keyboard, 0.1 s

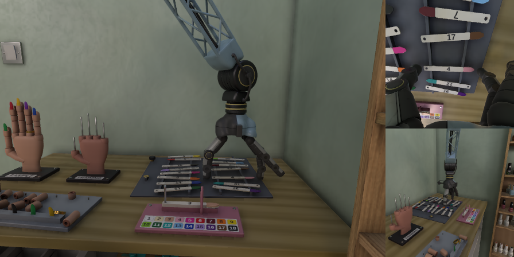R 122 250 650, 0 100 0, 100 0 -1, 133, tips 0 -79 176, 30 124 157, 0 77 178, -30 125 157. Base. Camera 284, 0 18 98, 100 0 0

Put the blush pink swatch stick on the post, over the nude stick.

> f1
